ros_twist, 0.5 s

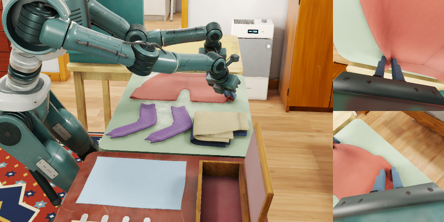R 654 80 758, 40 47 -78, 77 -64 0, 19. L 612 306 757, 3 31 -95, -99 11 0, 18. Base. Camera 360 -1423 1414, 3 90 -43, 100 -4 0

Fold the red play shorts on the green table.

right_twist: {linear: {x: -0.006, y: 0.006, z: 0.000}, angular: {x: -0.01, y: 0.01, z: 0.00}}
right_gripper: {position: 0.008}
left_twist: {linear: {x: -0.010, y: 0.001, z: 0.000}, angular: {x: 0.00, y: 0.00, z: 0.00}}
left_gripper: {position: 0.008}
cmd_vel: {linear: {x: 0.000, y: 0.000}, angular: {z: 0.000}}
